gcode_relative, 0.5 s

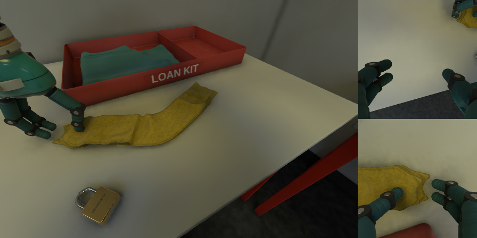R 476 2 824, 0 -2 -100, 57 82 -2, 44, tips 0 -31 146, 12 30 147, -12 30 147. L 425 219 987, 15 -10 -98, -52 -85 1, 78, tips 0 48 146, 12 -47 147, -12 -47 147. Base. Head -40 45. Camera 170 -52 1046, 54 -46 -71, -64 -77 0

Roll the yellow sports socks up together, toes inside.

T1 G91 G1 X-1.0 Y-2.5 Z-7.0 A0.0 B0.0 C0.0 S36.3
T1 M100 (thumb) 0.0 6.0 -0.9
T1 M100 (index) 0.0 -4.5 -0.5
T1 M100 (middle) 0.0 -5.5 -0.5
T2 G91 G1 X0.0 Y0.0 Z0.0 A0.0 B0.0 C0.0 S78.4
